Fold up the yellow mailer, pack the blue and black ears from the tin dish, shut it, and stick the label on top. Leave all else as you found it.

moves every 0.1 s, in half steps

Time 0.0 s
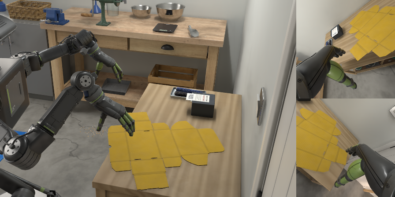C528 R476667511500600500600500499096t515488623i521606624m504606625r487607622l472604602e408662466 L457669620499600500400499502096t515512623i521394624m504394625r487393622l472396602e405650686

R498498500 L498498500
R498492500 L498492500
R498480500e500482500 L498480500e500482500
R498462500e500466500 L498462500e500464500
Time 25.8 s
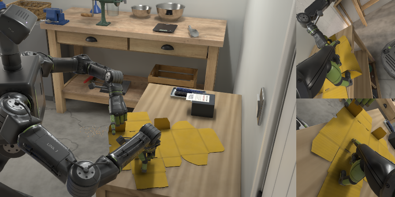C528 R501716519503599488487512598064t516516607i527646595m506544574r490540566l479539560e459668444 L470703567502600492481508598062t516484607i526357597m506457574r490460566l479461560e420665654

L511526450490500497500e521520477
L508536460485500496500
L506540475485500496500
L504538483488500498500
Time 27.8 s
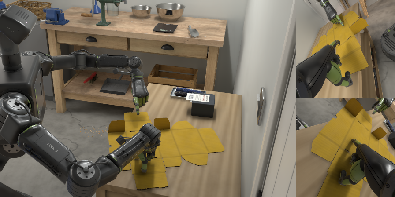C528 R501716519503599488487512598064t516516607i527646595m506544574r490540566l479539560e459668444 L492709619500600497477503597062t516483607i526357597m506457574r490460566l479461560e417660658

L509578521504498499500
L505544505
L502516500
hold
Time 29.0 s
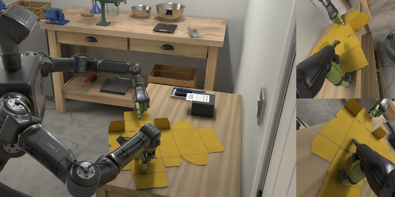C528 R501716519503599488487512598064t516516607i527645595m506544574r490540566l479539560e459668444 L494713616504599484476516596063t515485607i526357597m506457574r490460566l479461560e417665656

L501454490456502488500
L501450480454502489500
L504450471454500489500
L504458461464502491500
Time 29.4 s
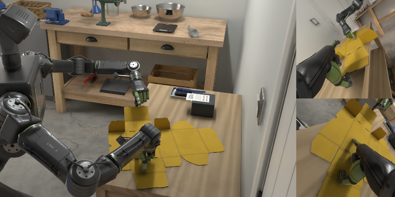C528 R501716519503599489487512598063t516516607i527645595m506544574r490540566l479539560e459668444 L494702614513588455478547586064t515486607i526357597m506457574r490460566l479461560e414669657

Ri500498502 L507468450479502497500
Ri500499500 L510480442498502502500
Ri500500499 L509490440513502506500e516486498
Ri500497503 L508486446524502509500e522472499
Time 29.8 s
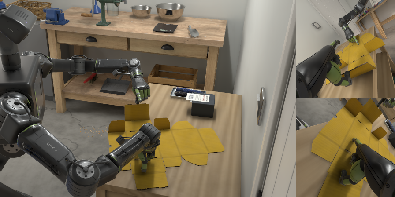C528 R501716519503599487487513598063t515518606i527647592m506544574r490540566l479539560e459668444 L496695605511590458478544587060t515482606i526357597m506457574r490460566l479461560e415667656

Ri499494507 L508476456525502508500e524468499
Ri499492510 L506478473515500506500
hold
L500496498500500500500
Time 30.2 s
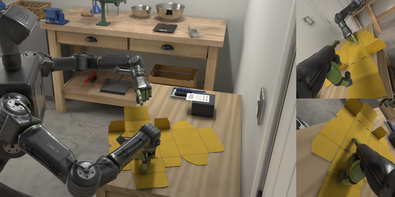C528 R501716519503599487487513598062t516518606i528646593m506544574r490540566l479539560e459668444 L496692600508594467477534591062t516483607i526357597m506457574r490460566l479461560e419663656

hold
L499500506504500499500
L493504546523500505500
L486512585540500510500
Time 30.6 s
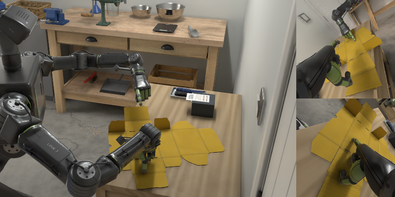C528 R501716519503599488487512598063t516517606i528646593m506544574r490540566l479539560e459668444 L495693607506597477477523594062t516483607i526357597m506457574r490460566l479461560e418661657

L487534591542500512500
L490564572536500511500
L496594541521500505500e498512498
L498606514
